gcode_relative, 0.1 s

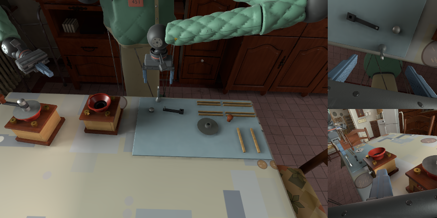R 332 -452 185, 72 66 -22, 67 -74 0, 0. L 421 -8 138, 0 0 -100, -27 -96 0, 103. Base. Camera 1078 -175 716, -63 19 -75, 26 97 3

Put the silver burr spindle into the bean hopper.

T1 G91 G1 X0.0 Y0.0 Z0.0 A0.0 B0.0 C0.0 S0.1
T2 G91 G1 X0.2 Y1.1 Z-7.3 A0.1 B0.0 C2.5 S62.7
